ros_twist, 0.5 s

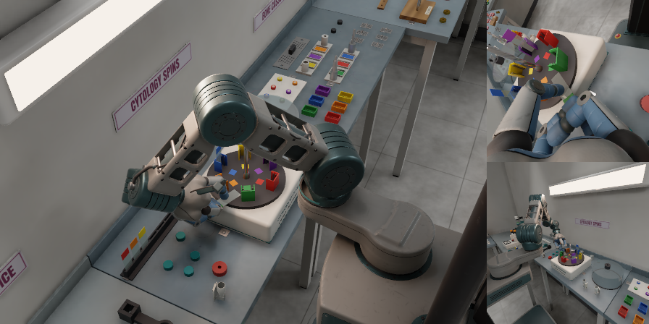R 472 4 92, -27 -66 -71, 27 65 -71, 25, tips 0 -22 157, -23 0 96, 0 22 157, 16 0 128. Base. Camera 25 736 1055, 33 -64 -69, -89 -45 -1

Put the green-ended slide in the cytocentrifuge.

twist: {linear: {x: -0.003, y: -0.004, z: 0.016}, angular: {x: 0.00, y: 0.00, z: 0.00}}
gripper: {position: 0.025}
thumb: {thumb_x: 0.000, thumb_y: 0.000, thumb_z: 0.000}
index: {index_x: 0.000, index_y: 0.000, index_z: 0.000}
middle: {middle_x: 0.000, middle_y: 0.000, middle_z: 0.000}
ring: {ring_x: 0.000, ring_y: 0.000, ring_z: 0.000}
cmd_vel: {linear: {x: 0.000, y: 0.000}, angular: {z: 0.000}}
